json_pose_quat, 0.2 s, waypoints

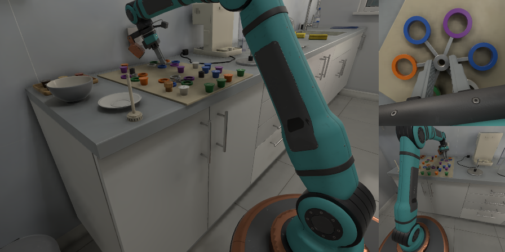R 848 -229 882, -29 -24 -92, -64 77 0, 24. Camera 109 511 1085, 55 -69 -47, -79 -61 -3
{"arm": {"position": [0.848, -0.229, 0.882], "rotation": [0.183, 0.335, -0.922, 0.066], "gripper": 0.024}}

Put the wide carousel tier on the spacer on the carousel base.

{"arm": {"position": [0.817, -0.257, 0.916], "rotation": [0.187, 0.334, -0.921, 0.068], "gripper": 0.020}}
